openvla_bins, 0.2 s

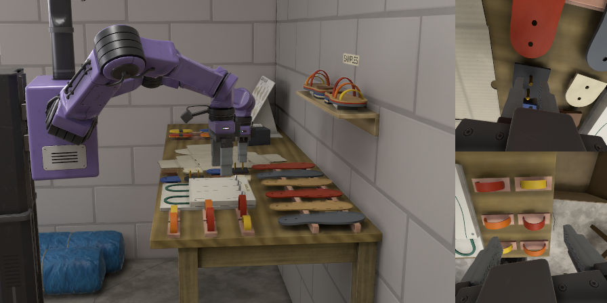R -15 38 1449, 0 98 22, 23 21 -95, 94. L 53 24 2040, 0 98 22, 8 21 -97, 24. Base. Camera 520, 0 -98 -21

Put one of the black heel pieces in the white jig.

128 128 128 128 128 128 255 128 135 130 128 128 128 64 128 128 128
